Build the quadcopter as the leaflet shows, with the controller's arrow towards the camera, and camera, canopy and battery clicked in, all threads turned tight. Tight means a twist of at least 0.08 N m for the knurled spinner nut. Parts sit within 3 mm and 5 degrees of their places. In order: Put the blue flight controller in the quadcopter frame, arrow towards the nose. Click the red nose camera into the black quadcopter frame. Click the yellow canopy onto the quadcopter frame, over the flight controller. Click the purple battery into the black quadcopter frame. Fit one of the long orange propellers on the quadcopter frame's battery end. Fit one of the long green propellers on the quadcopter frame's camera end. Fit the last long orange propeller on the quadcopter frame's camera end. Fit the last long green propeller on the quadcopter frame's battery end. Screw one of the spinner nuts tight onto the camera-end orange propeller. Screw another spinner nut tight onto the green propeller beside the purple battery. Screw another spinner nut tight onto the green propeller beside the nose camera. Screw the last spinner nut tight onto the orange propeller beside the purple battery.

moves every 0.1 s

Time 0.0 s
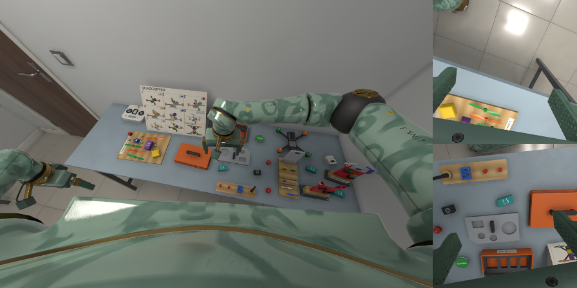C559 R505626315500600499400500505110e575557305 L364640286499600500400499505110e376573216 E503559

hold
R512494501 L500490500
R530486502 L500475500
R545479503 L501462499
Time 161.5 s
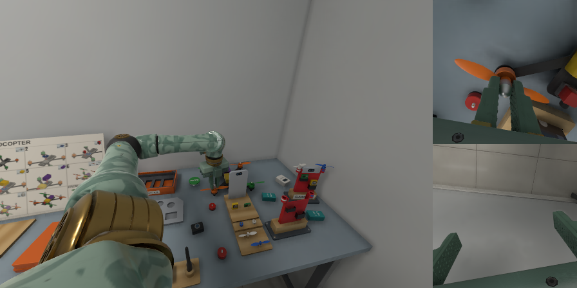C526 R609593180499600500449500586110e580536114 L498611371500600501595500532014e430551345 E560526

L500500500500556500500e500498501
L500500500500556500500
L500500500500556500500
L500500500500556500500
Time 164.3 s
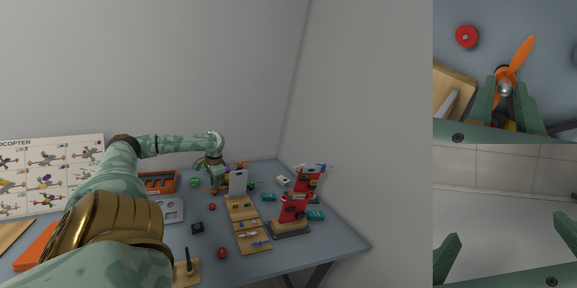C526 R609593180499600500449500586110e580536114 L498611371500600500447500585022e430551345 E560526

L500500500500444501500
L499499500500451500478e500497501
L499499499500489500500
L500499499500530500500
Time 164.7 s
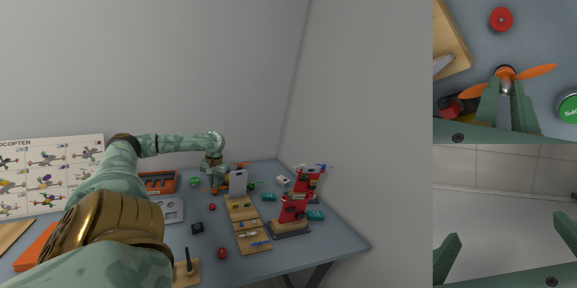C526 R609593180500600500449500586110e580536114 L498611371500600501410500543015e430550345 E560526

L500499499500551500500
L500499500500556500500
L500499500500557500500
L499499500500555500500
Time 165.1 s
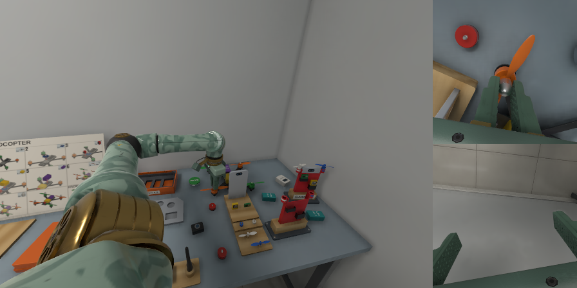C526 R609593180499600500449500586110e580536114 L498611371500600501465499594015e430550345 E560526

L500500500500555500500
L500500500500556500500
L500499500500556500500
L500500500500556500500e499499501
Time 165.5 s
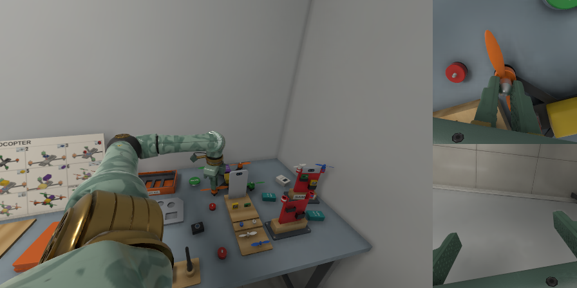C526 R609593180500600500449500586110e580536114 L498611371500600501543499590015e430551345 E560526

L500500500500555500500
L500499500500556500500
L500500500500556500500
L500500500500556500500
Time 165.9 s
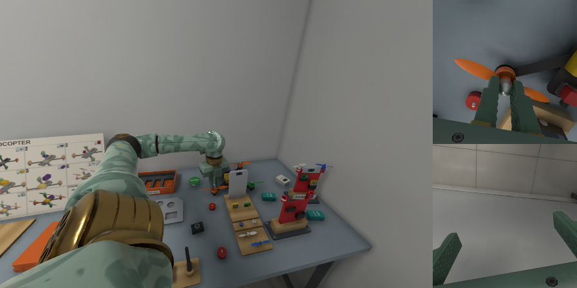C526 R609593180499600500449500586110e580536114 L498611371500600501595500531015e430551345 E560526

L500500500500555500500
L500500500500556500500
L500500500500556500500e500498501
L500500500500556500500
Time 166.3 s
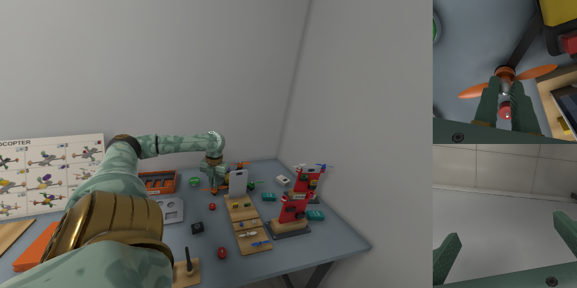C526 R609593180500600500449500586110e580536114 L498611371500600501588501453015e430551345 E560526

L500500500500555500500
L500500500500556500500
L500500500500556500500
L500500500500553500500
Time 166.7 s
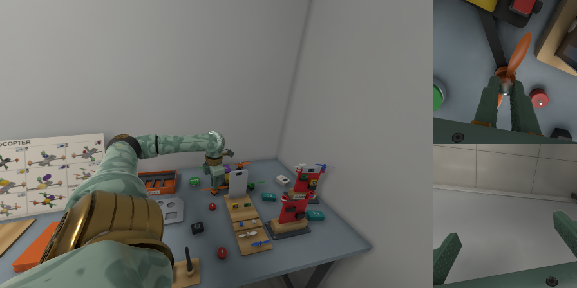C526 R609593180499600500449500586110e580536114 L498611371500600501527501404015e430551345 E560526

L500500499500533500500
hold
hold
hold
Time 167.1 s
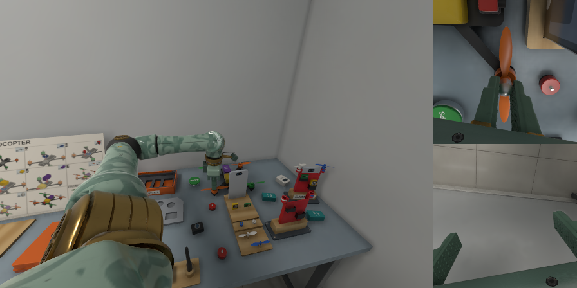C526 R609593180500600500449500586110e580536114 L498611371500600501498501400015e430552345 E560526

L500500500500478500510
L500499500500455500507
L500499500500445500500
L500500499500444500500
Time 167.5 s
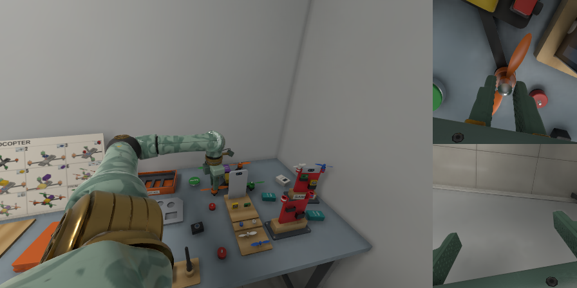C526 R609593180499600500449500586110e579536114 L498611371500600501547501411022e430551345 E560526

L500500499500444500500
L500500500500445500500
L500499500500445500500
L499499500500444500500
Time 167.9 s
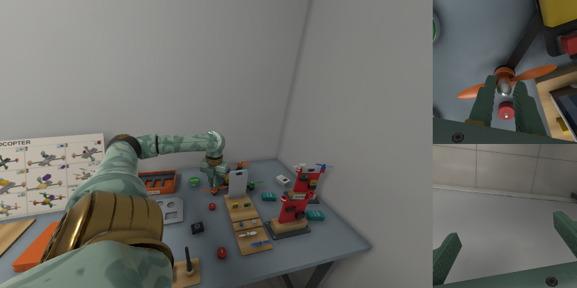C526 R609593180499600500449500586110e579536114 L498611371500600501596500472022e430551345 E560526

L499499500500444500500
L500500500500444500500
L500500500500444500500
L500499500500444500500
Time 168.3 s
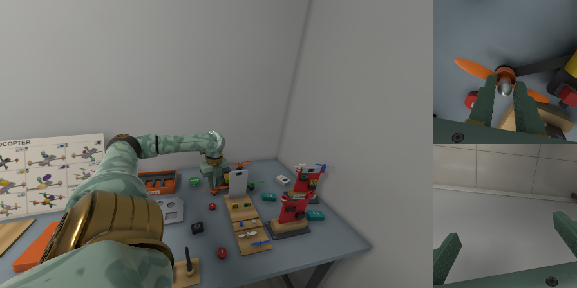C526 R609593180499600500449500586110e579536114 L498611371500600501586500550022e430551345 E560526

L499499499500444500500
L499500499500444500500e500496502
L500500500500445500500
L500500500500445500500
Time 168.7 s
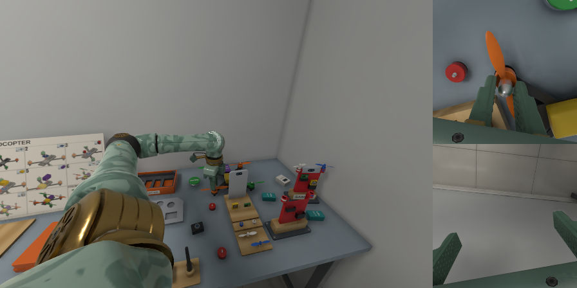C526 R609593180499600500449500586110e580536114 L498611371500600501524499597022e430550345 E560526

L500499500500444500500
L499499500499444500500
L500499500500444500500
L500500500500445500500
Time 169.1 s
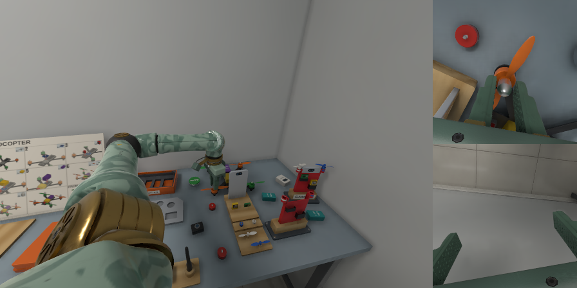C526 R609593180499600500449500586110e580536114 L498611371500600501446499584022e430550345 E560526

L500500499500445500500
L499499499500451500478
L499499500500489500500
L500500500500530500500
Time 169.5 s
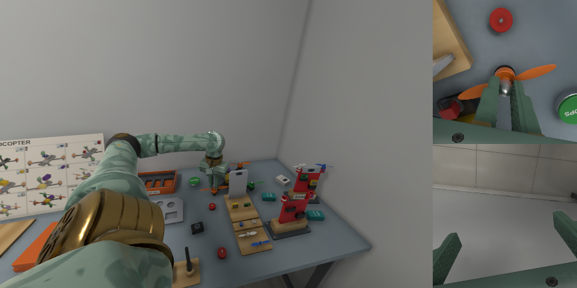C526 R609593180499600500449500586110e579536114 L498611371500600501410500543015e430550345 E560526

L500500500500551500500
L500500500500556500500
L500500500500556500500
L500500500500556500500
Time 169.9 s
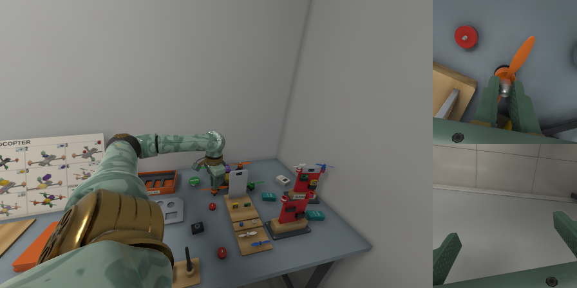C526 R609593180500600500449500586110e580536114 L498611371500600501465499594015e430551345 E560526

L500500500500556500500
L500500500500556500500e500498501
L500500500500555500500
L500500499500555500500
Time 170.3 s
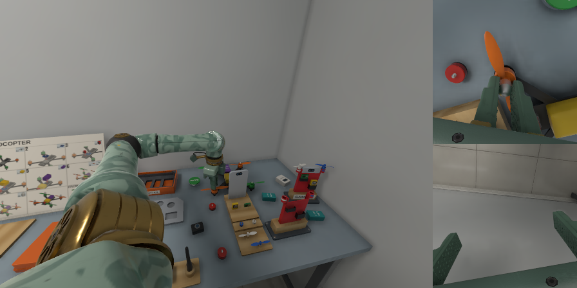C526 R609593180500600500449500586110e580536114 L498611371500600501544499590015e430550345 E560526

L500500499500555500500
L500500499500557500500
L500500499500556500500
L500500499499556500500
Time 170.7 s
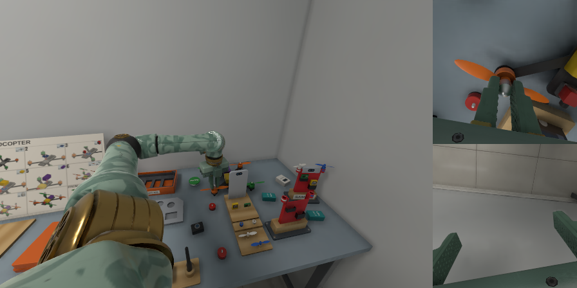C526 R609593180499600500449500586110e580536114 L498611371500600501595500531015e430551345 E560526

L500500499500556500500
L500500499500556500500e500498501
L500500499500556500500
L500500499500556500500
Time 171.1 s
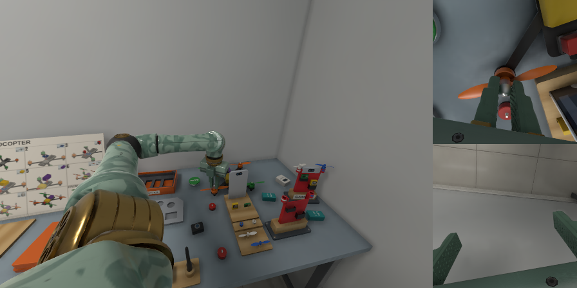C526 R609593180500600500449500586110e580536114 L498611371500600501588501453015e430551345 E560526

L500500499500556500500
L500500499500556500500
L500500499500555500500
L499500499500548500510
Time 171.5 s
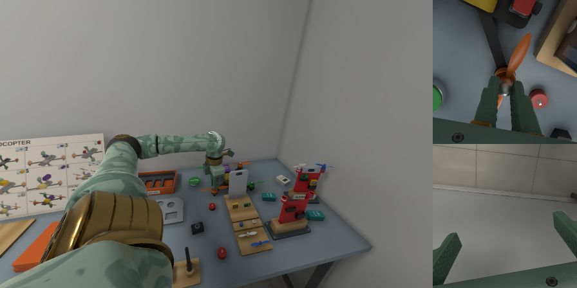C526 R609593180499600500449500586110e580536114 L498611371500600501527501404015e430551345 E560526

L499500500500511500507
L500499500500470500500
L500499500500448500500
L500500500500443500500
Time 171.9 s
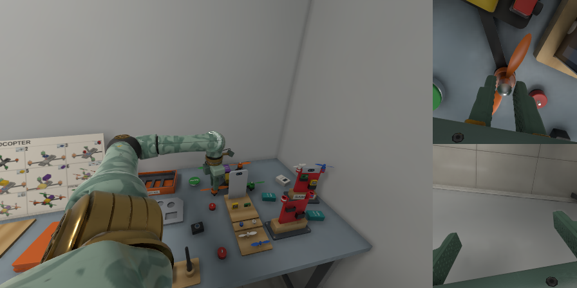C526 R609593180499600500449500586110e580536114 L498611371500600501547501412022e430551345 E560526

L499500500500442500500
L500499500500443500500
L500499500500444500500
L500499500500443500500
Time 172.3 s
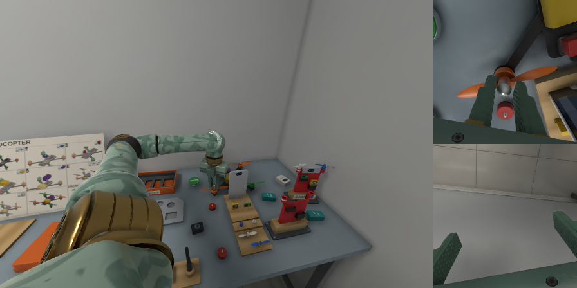C526 R609593180499600500449500586110e580536114 L498611371500600501597500475022e430551345 E560526

L499500499500443500500
L499500499500444500500
L499500500500444500500
L500499500500443500500
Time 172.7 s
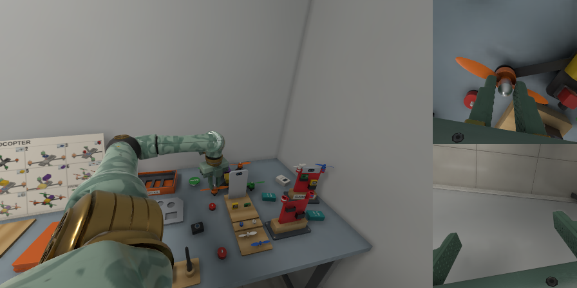C526 R609593180499600500449500586110e580536114 L498611371500600501585499553022e430551345 E560526

L500499500500442500500
L500499500500443500500e501495502
L500500500499444500500
L500500499499444500500
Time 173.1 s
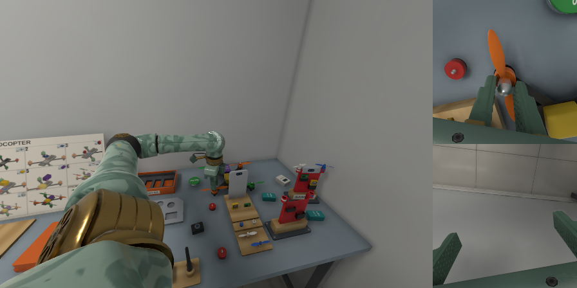C526 R609593180500600500449500586110e580536114 L498611371500600501518499598022e430550345 E560526

L500499500500443500500
L499499500500443500500
L499500500500443500500
L500500500500443500500
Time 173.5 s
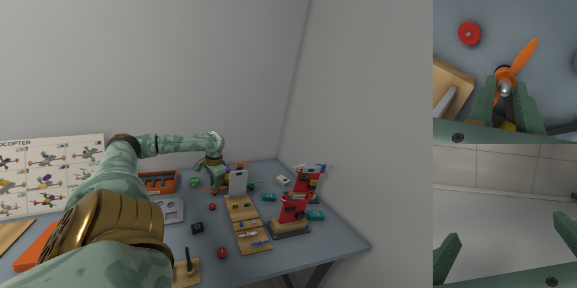C526 R609593180499600500449500586110e580536114 L498611371500600501440500580022e430550345 E560526

L500500500500443500500
L500499499500444500500
L499499499500443500500
L499499500500446500500
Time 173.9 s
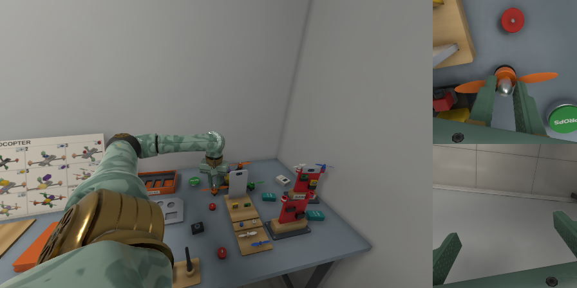C526 R609593180499600500449500586110e580536114 L498611371500600501401500511022e430550345 E560526

L500500500500466500500
L500500500500487500500
hold
hold
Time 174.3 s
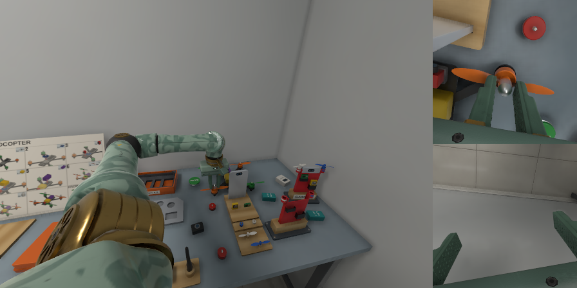C526 R609593180499600500449500586110e580536114 L498611371500600501402500480022e430550345 E560526

L500499500500521500497
L500499500500543500496
L500500500500553500497
L499500499500553500500
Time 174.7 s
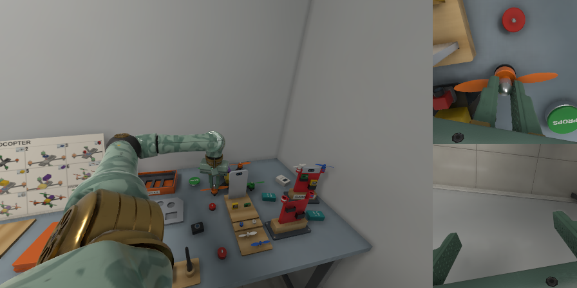C526 R609593180499600500449500586110e580536114 L498611371500600501404500528016e430551345 E560526

L500500499500553500497
L500500500500553500500e501498502
L500500500500554500500
L499500500500553500500
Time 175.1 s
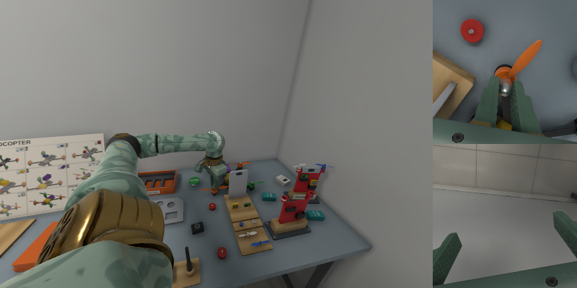C526 R609593180499600500449500586110e579536114 L498611371500600501451499587015e430550345 E560526

L500500500500553500500
L500500500500553500500
L500500500500554500500
L500500500500553500500
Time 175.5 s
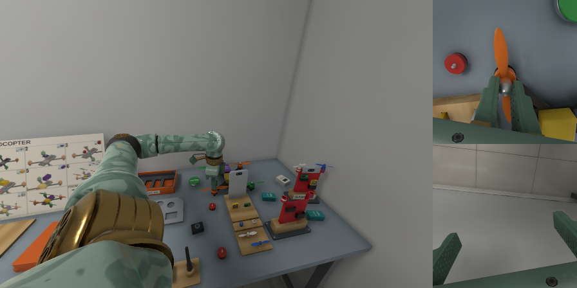C526 R609593180500600500449500586110e580536114 L498611371500600500525500597015e430551345 E560526

L499500500500553500500
L500500500500554500500e500498501
L500500500500554500500
L500500500500553500500
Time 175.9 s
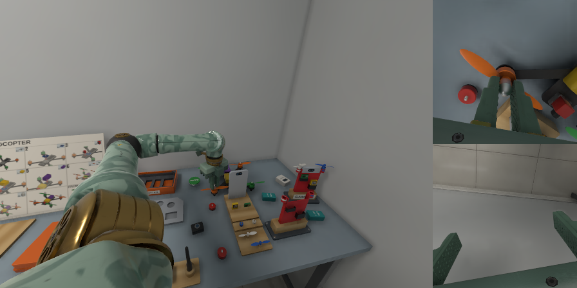C526 R609593180500600500449500586110e580536114 L498611371500600500585500552015e430550345 E560526

L500500500500553499500
L500500500500553499500
L500500500501553500500
L500500500501553500500
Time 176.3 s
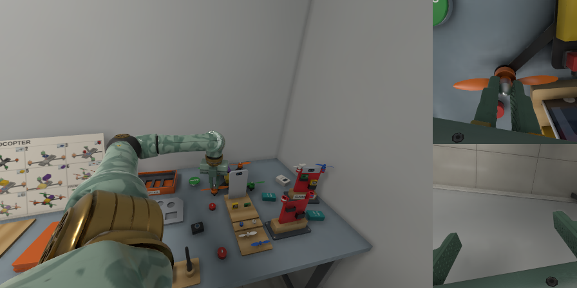C526 R609593180500600500449500586110e580536114 L498611371500600501598501478015e430551345 E560526

L500500500500553500500e500498501
L500500500499550499500
L500500499500532500500
L500499500500513500496
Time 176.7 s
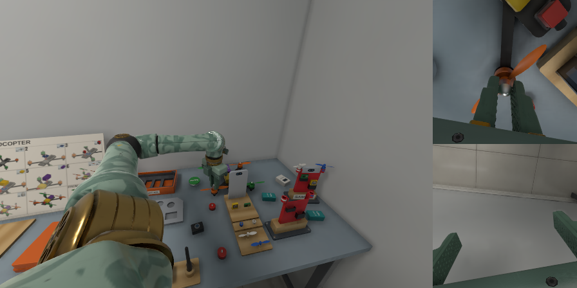C526 R609593180499600500449500586110e580536114 L498611371500600501564501423016e430551345 E560526

L500499500500502500508
hold
hold
hold
L500499500500506500504
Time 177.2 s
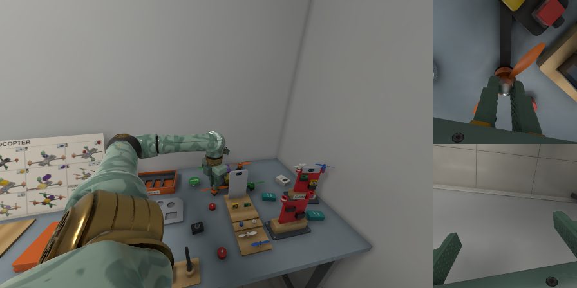C526 R609593180499600500449500586110e580536114 L498611371500600500563501422016e430551345 E560526

L500499500500512500500
L500499500500514500500
L500499500500515499500
L500499499500515499500
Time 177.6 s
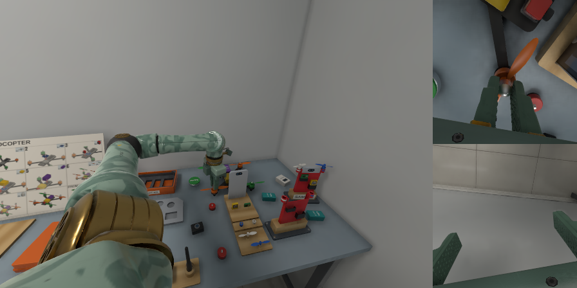C526 R609593180499600500449500586110e579536114 L498611371500600500547501412015e430551345 E560526

L499499499500515500500
L499499499500514500500
L500499500500514500500
L500499500500514500500
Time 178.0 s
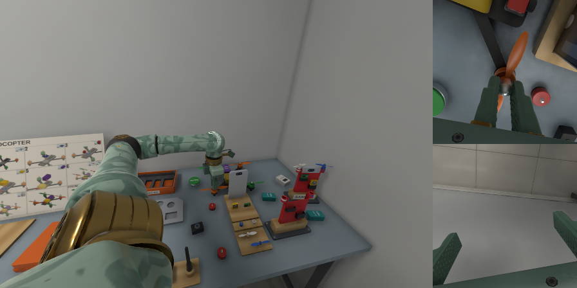C526 R609593180499600500449500586110e580536114 L498611371500600501528501404015e430551345 E560526

L500499500500514500504
L500500499500509500500
hold
hold
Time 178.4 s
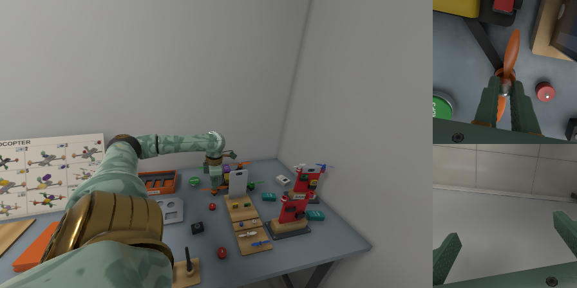C526 R609593180500600500449500586110e580536114 L498611371500600501516501401015e430551345 E560526

hold
hold
L500499500500505500500
L500499500500510500500
L500499500500512500500
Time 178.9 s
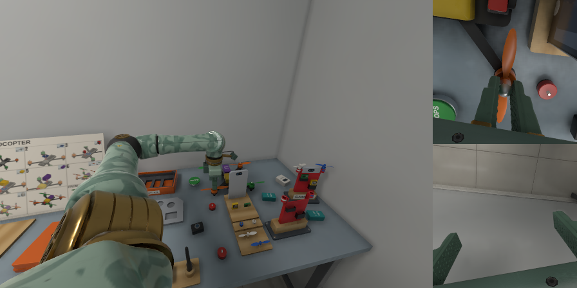C526 R609593180499600500449500586110e580536114 L498611371500600501507501400015e430551345 E560526

L500499499500512500500
hold
L500499500500503499500
hold
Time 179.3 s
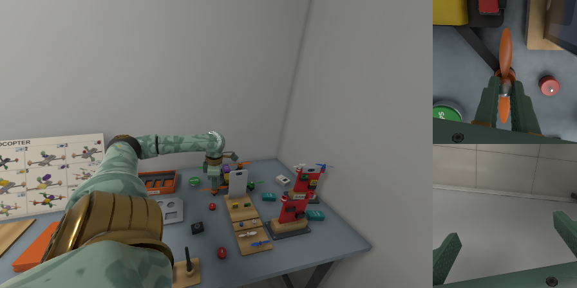C526 R609593180499600500449500586110e579536114 L498611371500600501498501400015e430551345 E560526

hold
L500499500500477500510
L500499500500454500507
L499499500500444500500
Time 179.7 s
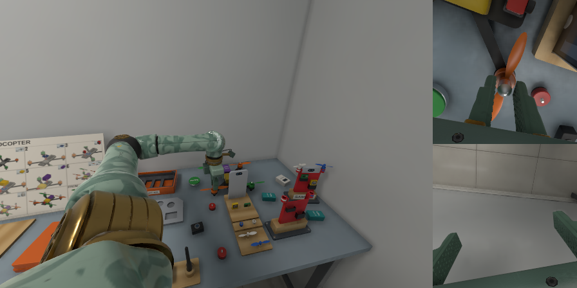C526 R609593180499600500449500586110e579536114 L498611371500600501539501408022e430551345 E560526

L499500499500447500500
L499500499500465500500
hold
L500500500
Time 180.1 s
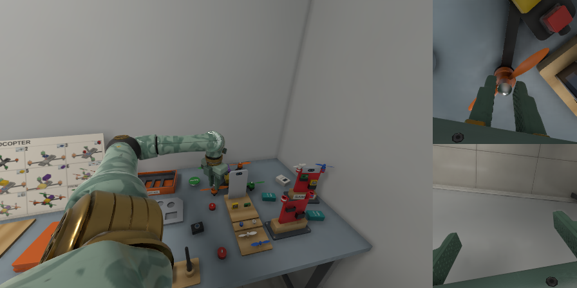C526 R609593180499600500449500586110e579536114 L498611371500600501573500431022e430552345 E560526

L500500500500500500494
hold
L500500499500500500494
hold
L500500499500500500495
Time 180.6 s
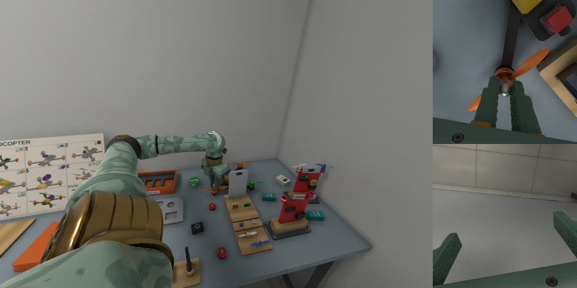C526 R609593180499600500449500586110e580536114 L498611371500600501573501431015e430551345 E560526

L500500499500500500504
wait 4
L500500499500506500500
L500500499500511500500
L500500500500513500500
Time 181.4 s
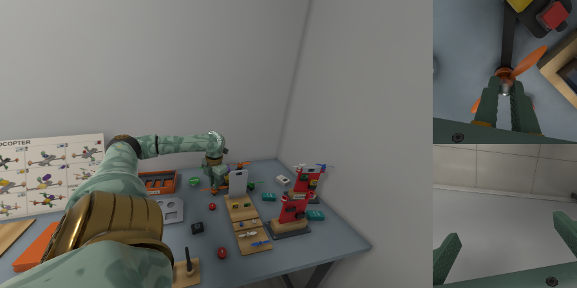C526 R609593180499600500449500586110e580536114 L498611371500600501566501425015e430551345 E560526

L500500500499513500500
L500500500499513500500
L500500500500513500500
hold
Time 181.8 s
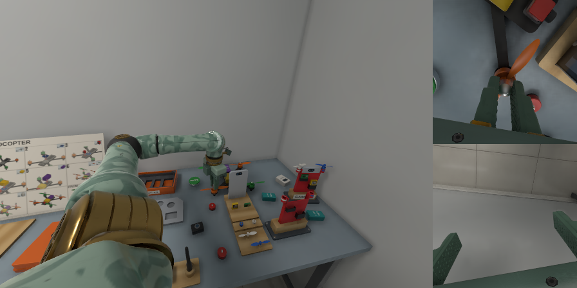C526 R609593180499600500449500586110e580536114 L498611371500600501552501415015e430551345 E560526

L500500499500504500500
hold
hold
L500500499500500500512
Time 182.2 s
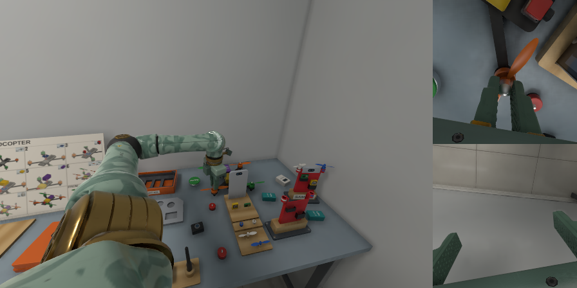C526 R609593180499600500449500586110e580536114 L498611371500600501551501414015e430551345 E560526

hold
hold
L499499500
L499497501500499500500
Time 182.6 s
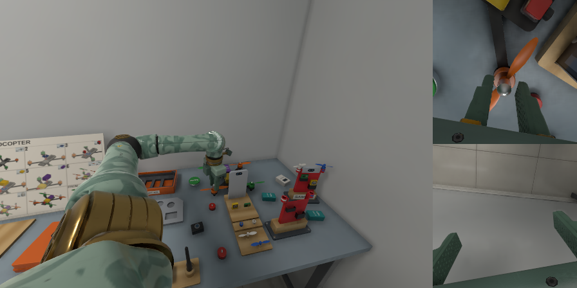C526 R609593180499600500449500586110e579536114 L498611371500600500551501414027e430551345 E560526

L499486502500495500500
L499475503500488500500
L498475506500475500500
L497481509500463500500
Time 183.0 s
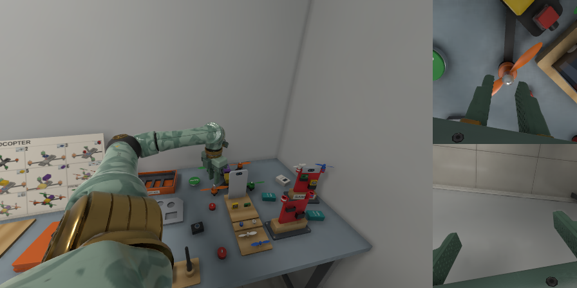C526 R609593180499600500449500586110e580536114 L497602373500600500571500430027e430551345 E560526

L497487511500457500500
L497490511500456500500
L497491511500456501500
L497490510500456501500
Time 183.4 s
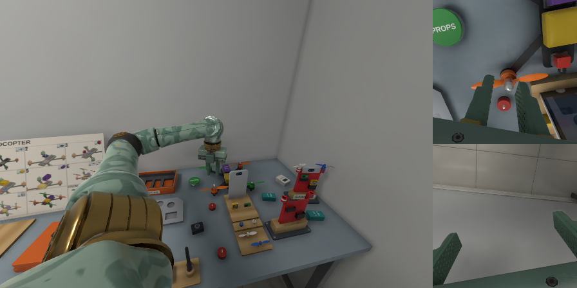C526 R609593180499600500449500586110e580536114 L496598378500600500599500486027e431549346 E560526

L496490510500456500500
L496490511500456500500
L496491511500456500500
L497491510500457501500
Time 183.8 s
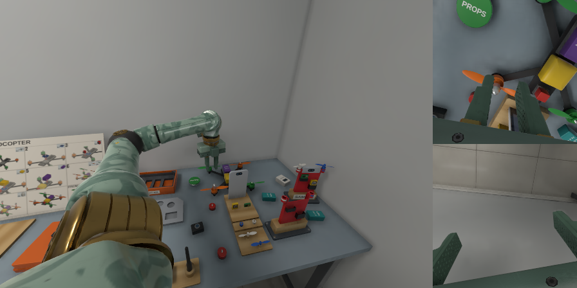C526 R609593180499600500449500586110e579536114 L495594382500600500588500548027e432548346 E560526

L497491509500459501500
L497492509500463500500
L498495506500477500500
hold
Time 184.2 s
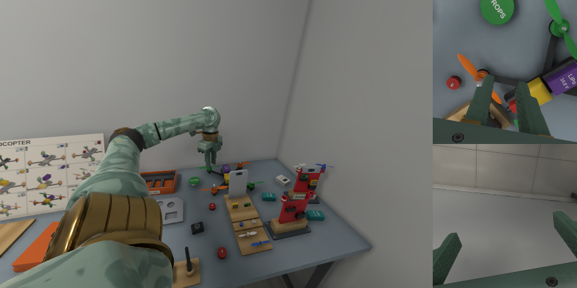C526 R609593180500600500449500586110e580536114 L494591385500600500560500580027e433546347 E560526

hold
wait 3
L499500499
hold
hold
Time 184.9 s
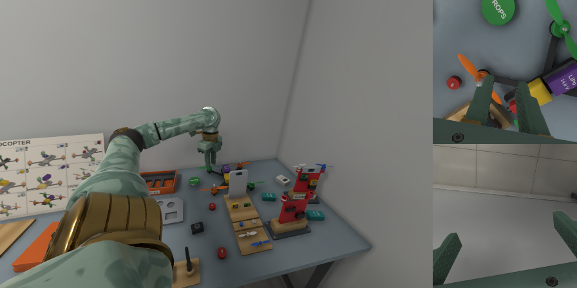C526 R609593180499600500449500586110e580536114 L494592385500600500560500580027e433546347 E560526

hold
Re499495501 B499500502
B497502509
B493503520
